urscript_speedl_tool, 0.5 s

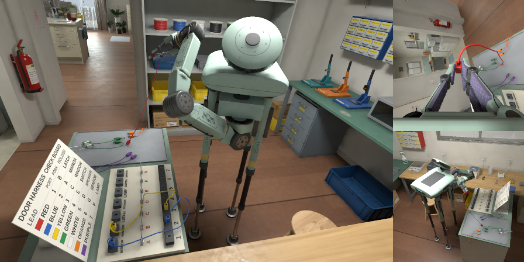R -182 293 1169, -76 51 39, 50 85 -14, 13. Base. Camera 861, 4 54 84, 100 -7 0

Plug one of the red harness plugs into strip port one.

speedl(in_tool([0.009, 0.004, -0.007, 0.02, 0.01, 0.04]), a=5)
rq_move(254)
set_base([0.000, 0.000, 0.000])
